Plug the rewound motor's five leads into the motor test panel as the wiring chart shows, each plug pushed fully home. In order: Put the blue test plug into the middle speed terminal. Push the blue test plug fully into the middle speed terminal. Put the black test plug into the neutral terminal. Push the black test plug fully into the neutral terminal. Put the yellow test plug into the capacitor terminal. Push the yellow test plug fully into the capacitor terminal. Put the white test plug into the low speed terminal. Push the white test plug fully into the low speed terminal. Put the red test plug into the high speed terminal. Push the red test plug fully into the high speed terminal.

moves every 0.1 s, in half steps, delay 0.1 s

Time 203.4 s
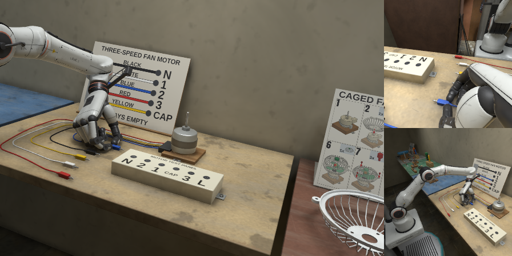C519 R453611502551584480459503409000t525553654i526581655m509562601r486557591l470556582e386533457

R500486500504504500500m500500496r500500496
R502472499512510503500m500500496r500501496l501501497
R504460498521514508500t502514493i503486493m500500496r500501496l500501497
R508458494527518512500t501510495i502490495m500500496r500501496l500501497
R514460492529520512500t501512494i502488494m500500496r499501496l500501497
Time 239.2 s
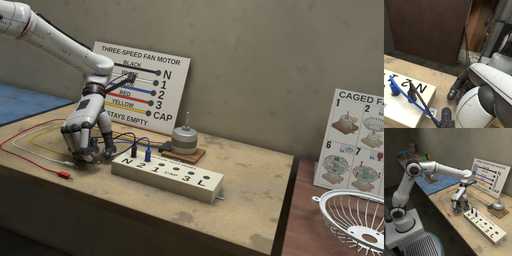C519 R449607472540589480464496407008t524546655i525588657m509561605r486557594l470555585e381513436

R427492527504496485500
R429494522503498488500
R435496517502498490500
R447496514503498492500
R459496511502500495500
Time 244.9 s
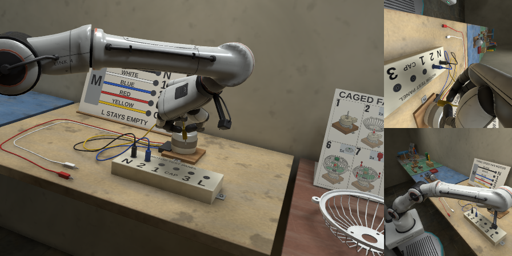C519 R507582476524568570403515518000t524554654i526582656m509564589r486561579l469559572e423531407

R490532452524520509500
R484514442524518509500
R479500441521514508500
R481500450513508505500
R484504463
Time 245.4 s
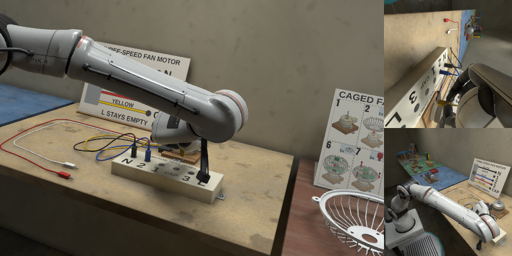C519 R505587463531554578407501536000t524554654i526582656m509564589r486561579l469559572e417523397

R490504482
R495500493
Rt503516492i503484491
R498500501498500501500t502512495i502488494m500501499l500500499
Rt502507497i501492497m500501498r499501499
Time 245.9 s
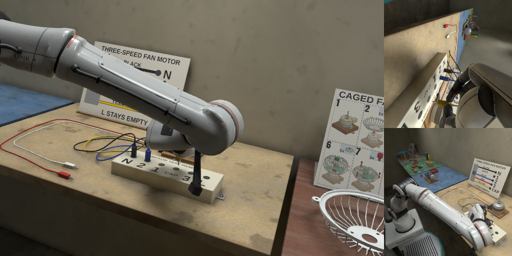C519 R504587459531553579407500536000t524554654i526582656m509564589r486561579l469559572e416522396

R496498502m500500499
R496498502l501500500
R496502502502500504500
R496508502502500506500
R497510503502500506500
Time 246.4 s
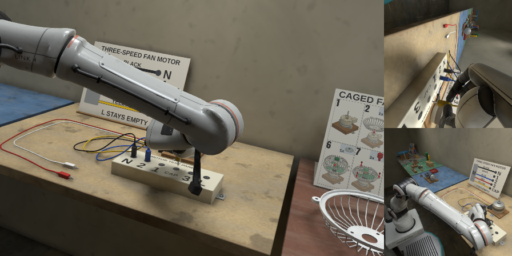C519 R503588460530554579407498537000t524553654i526581656m509564588r485562579l468560571e417523396

R495508504503500507500
R497508503
R498508501
R498508501
R497508499
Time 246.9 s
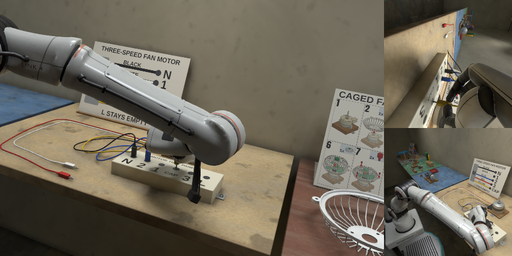C519 R503591461528554580407494536000t524553654i526581656m509564588r485562579l468560571e419525396

R498510501t502509496i502491495m500500501r500500501l501500501
R498514501t502511495i502489494
Rt503512494i503488493
R498506501t503514493i503486492
Rt503516492i503484491
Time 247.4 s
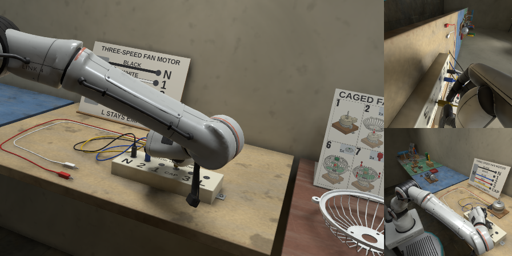C519 R503593461528554580407494536000t524554654i526581656m509564589r485561580l469560572e419525396

Rt504518491i503483490
Rt503513494i502487493
R498504501t501505498i501495498
R498502501t500499500i499500500l500500501
Rt500498500i500501500l500500501
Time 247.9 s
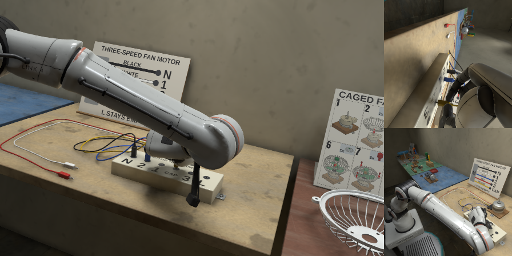C519 R503593461528554580407494536000t524554654i526582656m509564589r485561580l469560572e419525396

R498500501498500501500t500498500i500502500l501500500
R499492503487500501500t500498500i499503500l501500500
R500482504477500501500t501498500
R501476506470500502500
R500478504473500503500t500498500m500499505r500498503l501498503
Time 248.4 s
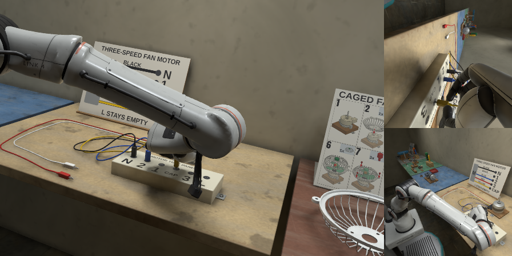C519 R503591461527563573407497537003t524550654i526585656m509564589r485561580l468560572e418524398

R499486503484500503500t500498501m500498510r500499505l500499504
R500494500494500501500m500497511r500497508l501497507
Rm500499510r500499504l501499504
Rt500499500m500500507r500500503
Rm500500503r500500503l501498504
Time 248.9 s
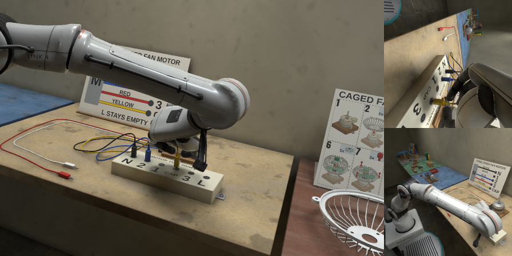C519 R504590461526571565407500537004t524548655i526586657m509561602r486559587l469557579e418524400

Rm500500502
R496498502r500500503l501498504
R494498502r500500503l501500502
Rm500501501
Rr500499502l500501501
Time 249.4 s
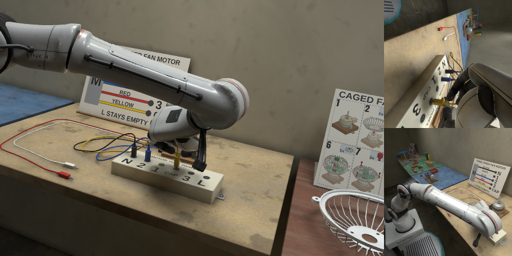C519 R503590461526571565407500537005t524548654i526586657m509561605r486559592l470555584e418524400

hold
Rr500499501
Rt500505500i500495500r500499501
hold
Ri500495500
Rt500503500i500495500
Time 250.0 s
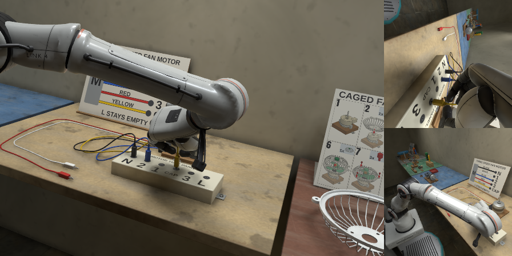C519 R503590461526571565407500537000t524552654i526581657m509562605r486557594l469555584e418524400

Ri500495500
Rt500503500i501495500
Rt500504500i501495499
Rt500504500i500499499
R497502499t500500499i500498499
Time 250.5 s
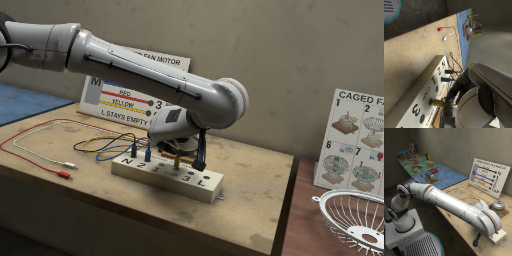C519 R503590461526571565407500537000t524555655i526578658m509562605r486557594l469555584e418524400

R499508498t501507496i501491495m500500498r500500498l501500498
R501512497t502513493i503484492m500499495r500500496l501501496
R503516497t503519491i504480488r500500496
R501522497t504518491m500500495r500500496l501501496
R502526499m500500495r500500496l501501497
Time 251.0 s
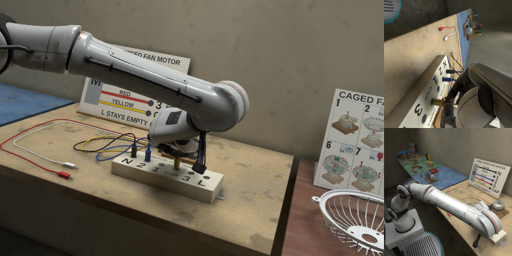C519 R503591461526571566407500537000t523557653i526578658m509561600r486557590l470556580e418525400

R502530499r500501496l501501497
R501530497m500500496r500501496l500501497
R501532497m500500496r500501496l500501497
R502532499
R502526499m500500496r500501496l500501497
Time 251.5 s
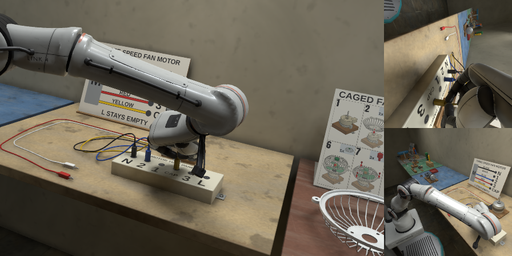C519 R504592461526570566407500537000t522557652i526578658m509562593r486558584l470558575e419525400

R500514500
R499504498m500501497r500501497l500501498
R497496499m500502498r499502498
R497492499
hold
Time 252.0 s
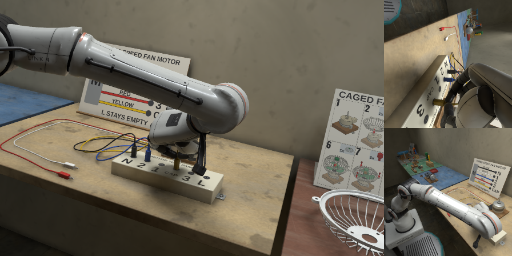C519 R503592461526571565407500537000t523557653i527578659m509563589r486560580l469559573e418525400

Rt503514494i503482489m500501499r500502499l500500499
Rt503513494i503483489
Rr500501499
hold
R497496499
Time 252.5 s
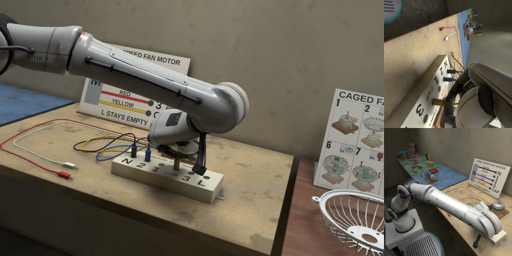C519 R504591461526571566407500537000t524557654i526577659m509564588r486561579l469559572e418525400

R497494499
hold
hold
R497494497m500500501
R496494495t501507496i502490492m500500503r500499502l501499502
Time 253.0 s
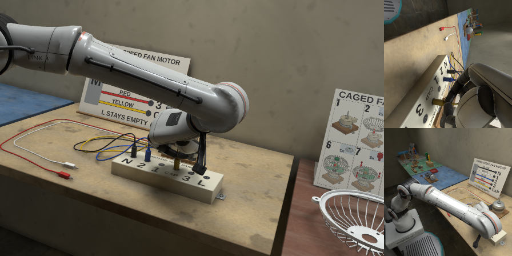C519 R504591461526571566407500537000t524557654i526577659m509564589r486561579l469559572e418525400

R496494495t500497499i500501496m500498510r500498505l501497508
R496492491t500489502i499509498m499499510r500496512l501498508
R490488476497498499500t500488502i499510499m499499507r500498507l501498510
R480488463495494498500t500491501i499510501m500500503
R466486462487486495500t500497500i500504500m500500503r500500503l501499504
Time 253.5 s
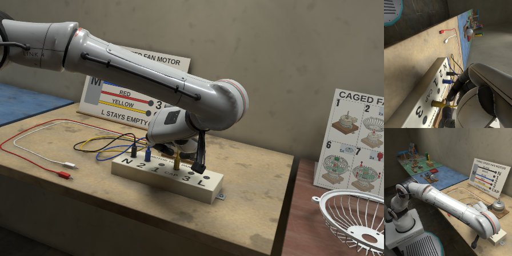C519 R501589456526572565406502535008t524546655i525587657m509563599r486558589l469556583e416522398

R458484468478480490500m500500503r500499504
R449482487474476490500i500499500m500500503r500500503
R444484500472474490500m500500503r500500503
R440484508472474490500m500500503
R442484512472474490500r500500501
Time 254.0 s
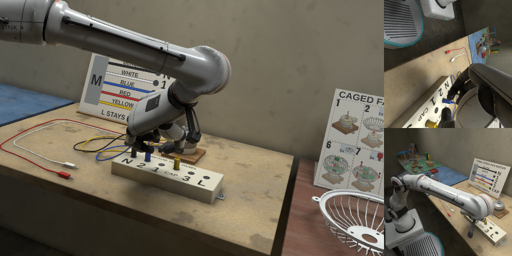C519 R488585452522582554402518512008t524545655i525588657m509562604r486557594l470555585e405514402

R441486514471474488500m500499502
R440486517469474489500
R440486517470474491500m500500501
R441490519472474490500
R440494517472474490500
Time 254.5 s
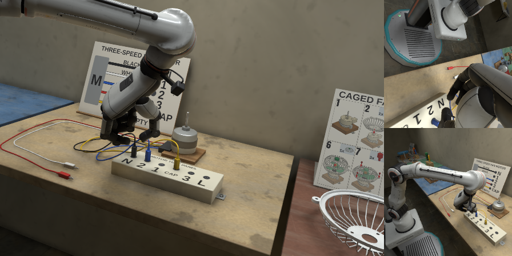C519 R472583455522591536406529483008t524545655i525588657m509562606r486557594l470555585e392507407

R440498517472476490500
R440500517472476490500
R438502518472474490500
R440506517474474490500
R440510517474476490500
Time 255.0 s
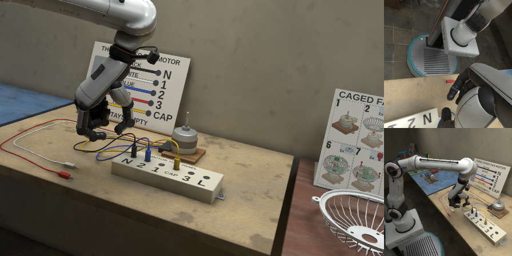C519 R456583459526595519417532454008t524545655i525588657m509562606r486557594l470555585e379503410

R442512516474476490500
R442516516472476490500
R442518516472476490500
R444520516473476488500
R445522515474476490500
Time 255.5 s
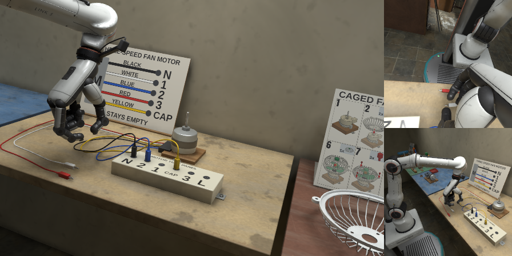C519 R441588462535594502435526429008t524545655i525588657m509562606r486557594l470555585e371501412

R445524515474476490500
R447524514476476489500
R447526514474476490500
R451532512474476490500
R456538510476478489500
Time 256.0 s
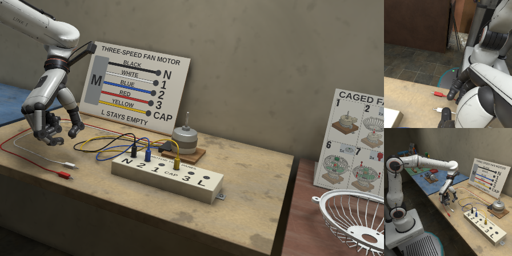C519 R428595465547588488456512411008t524545655i525588657m509562606r486557594l470555585e366502418

R472540506481482491500
R487538501487486495500
R497522499
hold
R501498497501500502500
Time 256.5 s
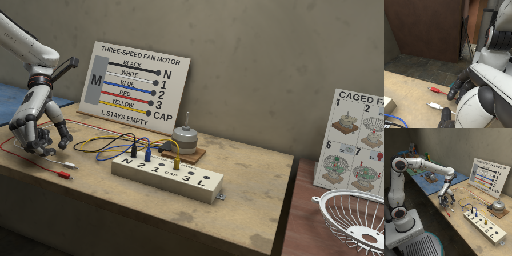C519 R424602466553583485467504406008t524545655i525588657m509562606r486557594l470555585e366503423

hold
R503500497
R514510492
R524522485
R525528487500498500500
